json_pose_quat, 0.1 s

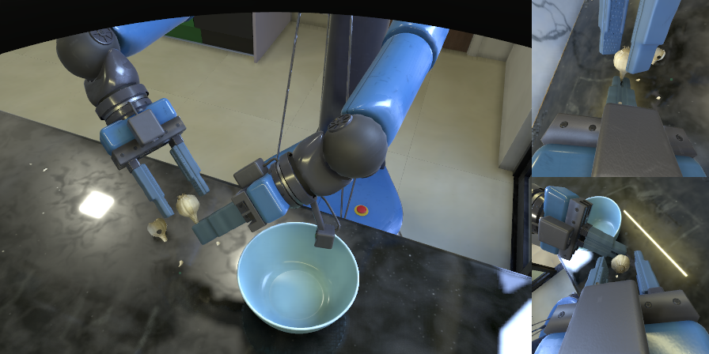R 758 -37 995, 32 69 -64, 88 -47 -7, 44. L 770 0 958, 46 -71 -54, -82 -12 -55, 2. Camera 1046 208 1422, -62 -27 -73, -39 92 -1
{"right": {"position": [0.758, -0.037, 0.995], "rotation": [0.242, -0.784, -0.454, -0.346], "gripper": 0.044}, "left": {"position": [0.770, 0.000, 0.958], "rotation": [0.067, 0.577, -0.659, 0.477], "gripper": 0.002}}

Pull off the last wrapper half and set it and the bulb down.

{"right": {"position": [0.761, -0.029, 0.988]}, "left": {"position": [0.770, 0.001, 0.958], "gripper": 0.000}}
